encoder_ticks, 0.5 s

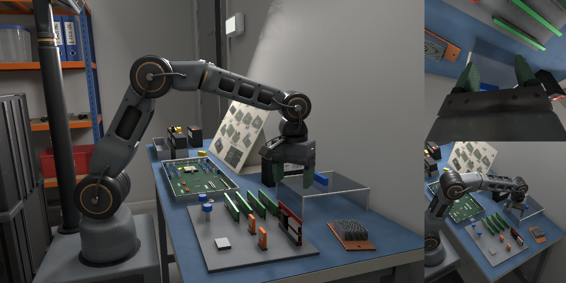R joints 14 22 88 2 69 -49, 530 -108 97, 4 3 -100, -57 82 0, 70. Torso joints 402. Base. Camera 152 -783 362, 24 95 -21, 97 -25 -3
2204,2293,3052,2073,2829,1489,70,402,0,0,2048

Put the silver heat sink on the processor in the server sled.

2309,2490,2752,2054,2949,1042,70,402,0,0,2048
